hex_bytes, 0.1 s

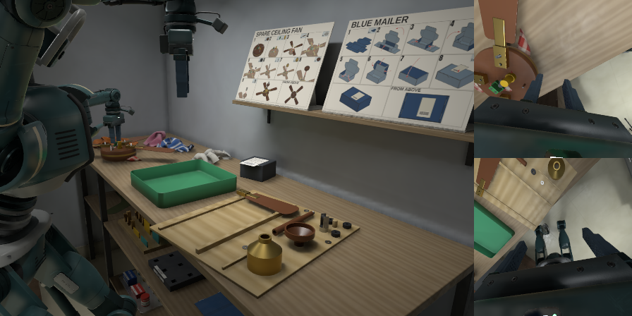R -118 53 764, 0 100 0, 10 0 -99, 110. L -571 345 1569, 0 100 0, -19 0 -98, 40. Base. Camera 477, 0 26 96, 100 -1 0

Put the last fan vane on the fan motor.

8008008008008008000009468778018057FA83DA1C8027FC800
